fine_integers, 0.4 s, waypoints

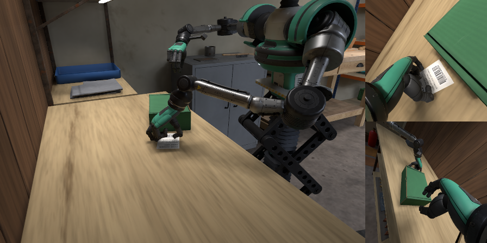R 444 -188 1014, 14 23 -96, 47 84 27, 32, tips 15 23 124, 23 70 125, 6 70 125, -10 40 66, -21 39 60. L 554 173 843, -15 2 -99, -97 17 15, 31, tips 16 -17 106, 15 -82 108, 6 -44 75, -10 -40 66, -22 -39 60. Base. Camera 641 913 1241, -17 -90 -40, -98 19 -1
44423,-18766,101426,7641,29444,3965,3217,1506,2309,12429,2334,7026,12519,620,7026,12507,-1019,4034,6612,-2140,3926,5975,55384,17303,84282,19468,-23256,-1756,3081,1596,-1716,10647,1524,-8216,10833,592,-4379,7453,-975,-3992,6599,-2155,-3891,5978,0,0,0

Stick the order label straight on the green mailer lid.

44250,-18688,101478,7640,29450,3963,3170,1536,2359,12471,2337,7026,12522,623,7040,12512,-1031,4011,6662,-2092,3923,6023,54487,17447,84173,19373,-23188,-1937,2554,1585,-1683,10629,1643,-7347,10682,594,-4380,7465,-979,-4002,6626,-2135,-3892,5992,-54,-43,21
